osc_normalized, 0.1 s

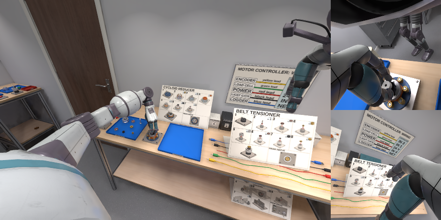R 694 -1 482, 0 0 -100, 100 0 0, 119, tips 21 -13 152, 30 130 154, 6 130 155. L 616 588 73, 0 -4 -100, 35 94 -4, 17, tips 22 -39 153, 34 -76 155, 9 -76 154. Camera 155 59 665, 64 56 -53, 66 -75 0

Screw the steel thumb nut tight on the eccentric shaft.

[0.000, 0.000, 0.000, 0.000, 0.000, 0.000, -1.00, 0.000, 0.000, 0.000, 0.000, 0.000, 0.000, 0.000, 0.000, 0.000, 0.000, -0.004, 0.000, 0.010, -0.003, 0.001, 0.97, 0.000, 0.000, 0.000, 0.000, 0.000, 0.000, 0.000, 0.000, 0.000]
